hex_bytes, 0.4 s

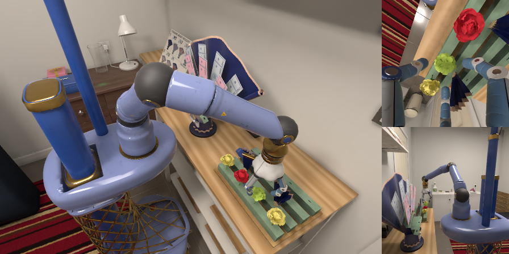R 219 607 397, -1 100 1, 89 1 46, 69, tips 0 -42 147, 37 21 146, -37 22 146. Base. Camera 754, -1 65 76, 100 2 0

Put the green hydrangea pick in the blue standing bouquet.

7F680180E80080080083C800800800800800800800800800800800800
